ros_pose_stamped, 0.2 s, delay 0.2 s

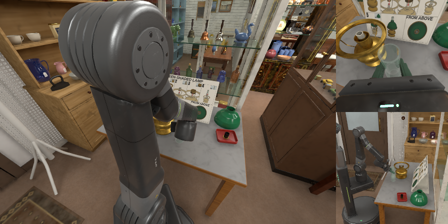R 362 -280 144, 72 -30 -63, -39 -92 -1, 39. Camera -90 -32 643, 73 -28 -62, -36 -93 0
pose: {position: {x: 0.3618, y: -0.2801, z: 0.1442}, orientation: {x: 0.884, y: -0.181, z: 0.423, w: 0.081}}
gripper: {position: 0.0391}

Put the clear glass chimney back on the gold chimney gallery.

pose: {position: {x: 0.3617, y: -0.2799, z: 0.1664}, orientation: {x: 0.884, y: -0.181, z: 0.424, w: 0.083}}
gripper: {position: 0.0280}
